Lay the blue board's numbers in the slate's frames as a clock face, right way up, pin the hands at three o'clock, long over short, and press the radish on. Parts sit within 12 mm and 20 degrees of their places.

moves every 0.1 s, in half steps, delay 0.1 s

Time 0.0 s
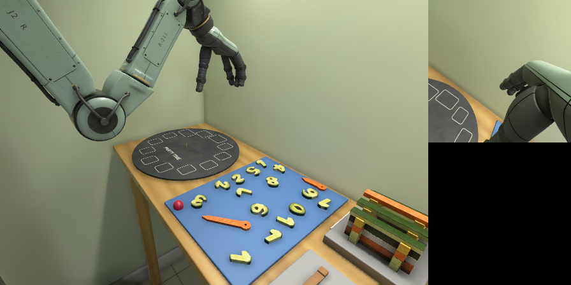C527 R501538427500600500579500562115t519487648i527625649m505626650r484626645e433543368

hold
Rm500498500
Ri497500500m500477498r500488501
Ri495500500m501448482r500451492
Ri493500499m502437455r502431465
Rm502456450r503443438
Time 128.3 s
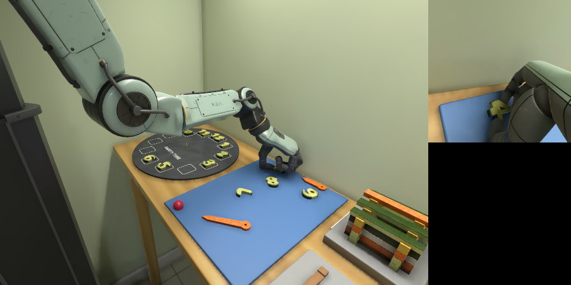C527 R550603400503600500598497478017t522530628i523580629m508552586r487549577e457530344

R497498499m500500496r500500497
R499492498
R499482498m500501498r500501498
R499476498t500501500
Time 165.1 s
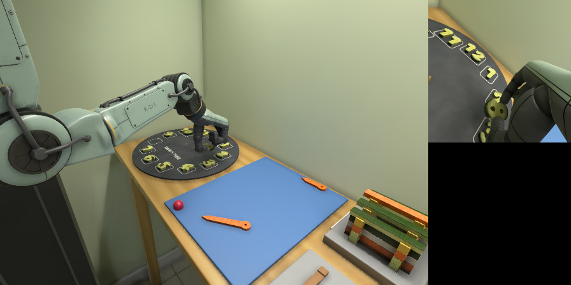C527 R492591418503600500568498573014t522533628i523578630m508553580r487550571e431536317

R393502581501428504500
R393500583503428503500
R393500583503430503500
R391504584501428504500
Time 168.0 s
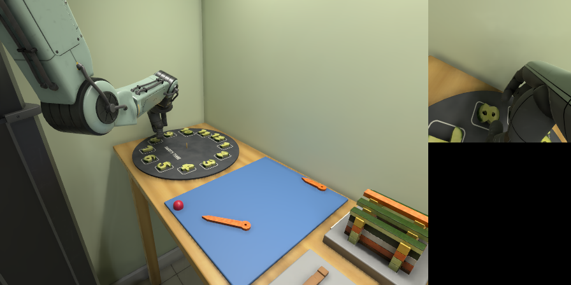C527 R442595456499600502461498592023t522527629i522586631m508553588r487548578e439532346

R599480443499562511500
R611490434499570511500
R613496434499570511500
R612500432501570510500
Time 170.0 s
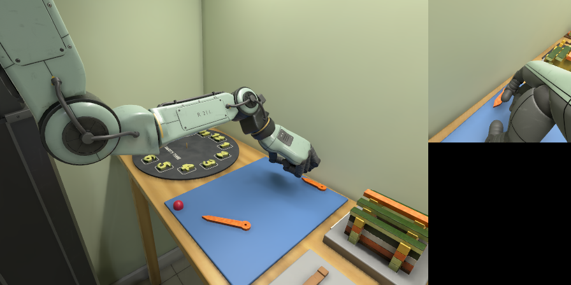C527 R555592389522591535585499448023t522527629i522586631m508553589r487548579e447534331

R538514481501524497500
R518508490499512498500
hold
hold
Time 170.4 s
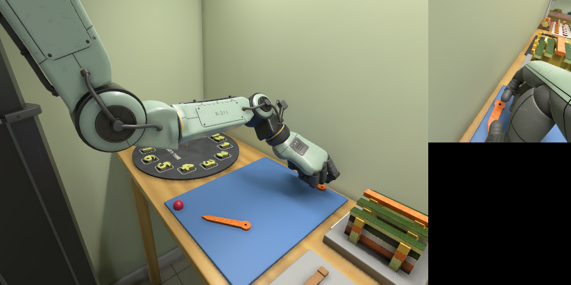C527 R567595382534589530568499427023t522527629i522586631m508553589r487548579e455532335

hold
R511504509t500502500i500498500
R522508516t500505500i501495500
R525510517498502501500t500508500i501492500
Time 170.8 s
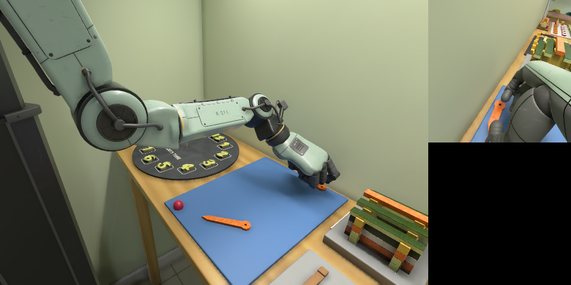C527 R568595382535589530568498426023t522527629i522586631m508553589r487548579e456532336

R522514514t500510500i501490500
R514516510500500500500t500508500i500495500
R506516506t500503500i500498500
R503516503t500497499i500496498m500500499r500500499
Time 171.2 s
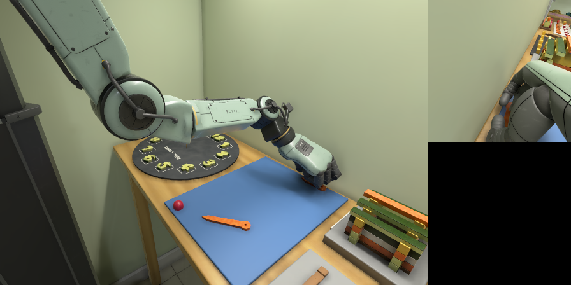C527 R573599385535589529567498426007t522538629i524576631m508553589r487548579e462529340

R503514501t500494500i500498500m500500501r500500501
R502514499t500499500m500500501
R499512498t500503501i500500501r500500501
R500506500t500504500
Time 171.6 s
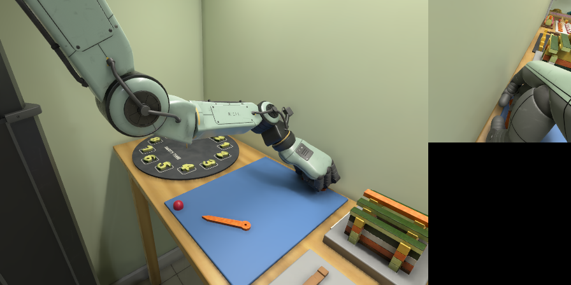C527 R574602386535589529567498426009t522535629i524574631m508552590r487548580e463528342

Rt501503498i501496498m500500499r500500499
Rt501508496i502491496m500500496r500500496
Rt501512495i502488494
Rt499497502i499504502m500500501r500500501
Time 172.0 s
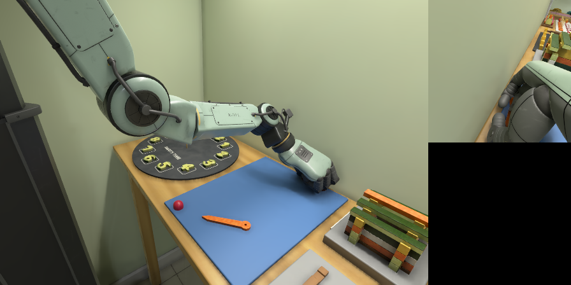C527 R574603386535589529567498426001t523540627i525569629m508553588r487548579e464528342

R497500499t499495504
R494500496t499494503
R491500492
R488500489
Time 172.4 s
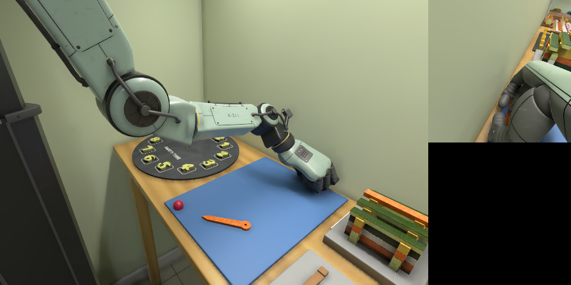C527 R573603386535589529567498426003t522541628i524572630m508552589r487548579e463529341

R485500486497500503500
R479500482492500509500
R476500481491498510500
R476500479491494510500
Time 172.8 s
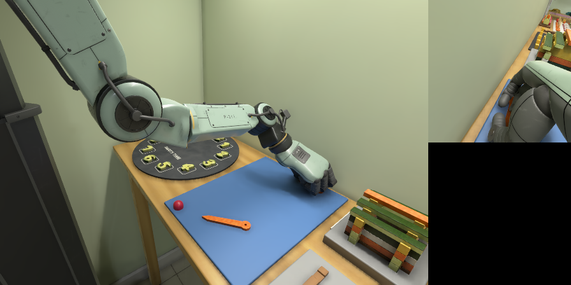C527 R569603382532591527567498426004t522540628i524573631m508553589r487548580e460530339

R476498481489488510500
R477498483489482510500
R483500487490472508500
R486500490490462508500
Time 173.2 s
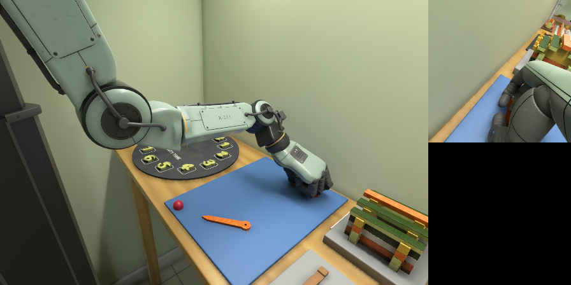C527 R564603378523595521574498432004t522540628i524573631m508553589r487548580e456532336

R486500490490454508500
R485500488489450506500
R488498485489450504500
R488498485491452503500
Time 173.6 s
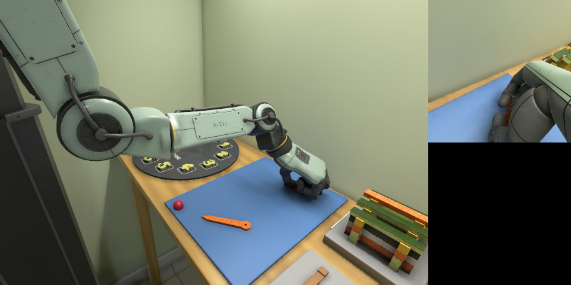C527 R560603376511598519592498461004t522540628i524573631m508553589r487548580e451533330

R490500484490454501500
R492502484490454501500
R495498485490454501500
R494498483489454499500
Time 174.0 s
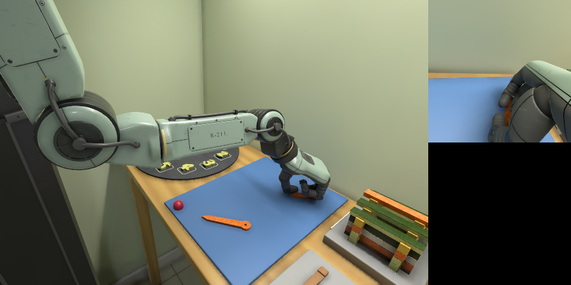C527 R557603372503599513600498496004t522540628i524573631m508553589r487548580e448534326

R496500482489454498500
R496500482490454497500
R499500484490454497500
R500500483490454497500
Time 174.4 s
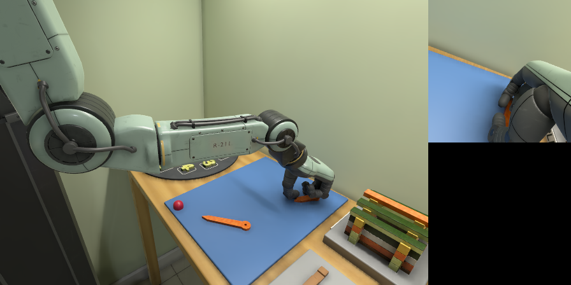C527 R556602368501600506595497531004t522540628i524573631m508553589r487548580e448534324

R504500482492452496500
R504500482497452499500
R506500481500454500500
R505500484500460500500
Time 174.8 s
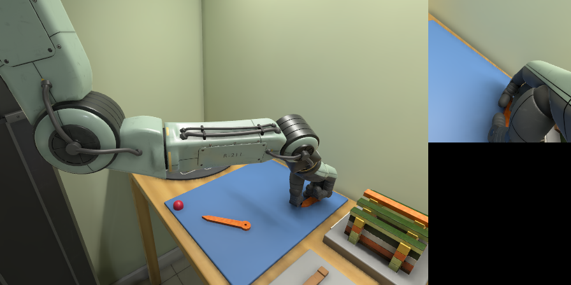C527 R557603364502600501578498563004t522540628i524573631m508553589r487548580e452534323

R504498488500466500500
R499496496498480501500
R495494504
R495496504
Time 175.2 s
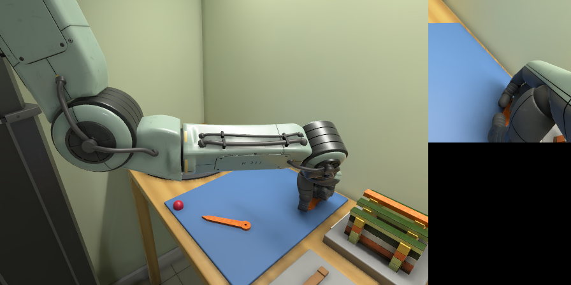C527 R558602361502600502561497579004t522540628i524573631m508553589r487548580e458532323

hold
hold
R500500500
Rt500499500i500501500
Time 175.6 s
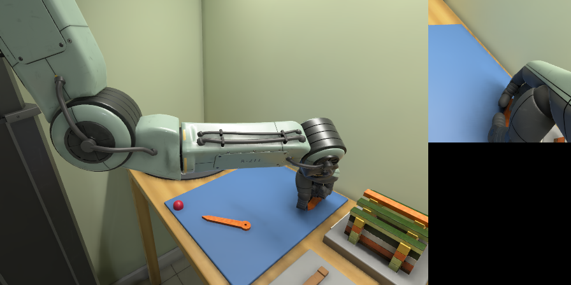C527 R557601362502600501560498580004t522540628i524573631m508553589r487548580e458532323

R498492501t500495500i499505500
R498484501t500493500i499507500
R500476500
R502472499500504500500
